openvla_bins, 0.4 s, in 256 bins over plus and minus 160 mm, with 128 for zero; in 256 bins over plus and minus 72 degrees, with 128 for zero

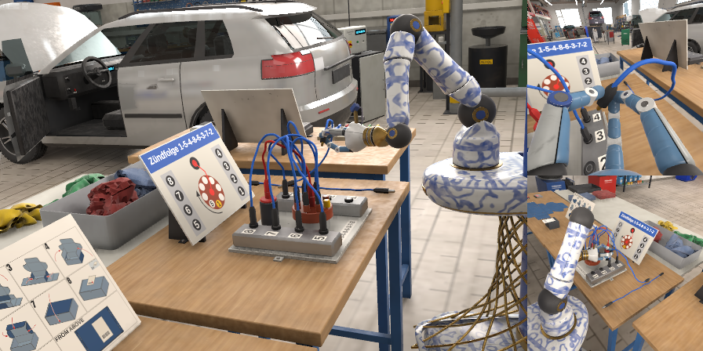R 202 -119 1795, -73 -2 68, 64 30 70, 7, tips 0 -25 145, 4 1 146, -6 1 147. Base. Camera 1496, -9 -95 -30

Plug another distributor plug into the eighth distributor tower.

118 177 57 163 93 107 50 128 128 128 128 128 128 128 128 128 128 128 128
